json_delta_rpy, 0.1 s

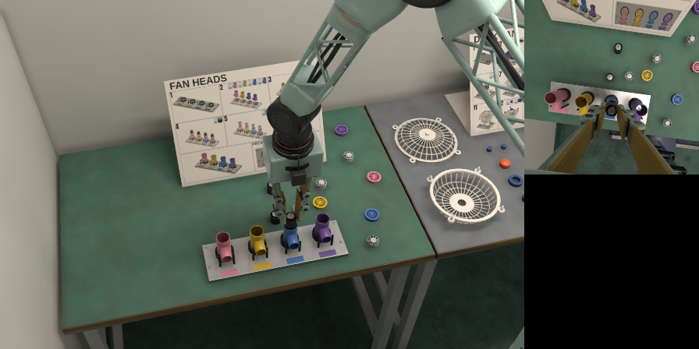R 498 -517 935, 0 0 -100, -100 0 0, 28. Base. Camera 758 382 2144, -14 -64 -75, -98 22 -1

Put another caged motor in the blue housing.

{"arm": {"position": {"x": -0.2, "y": -0.5, "z": -1.9}, "grip": 0.13}}
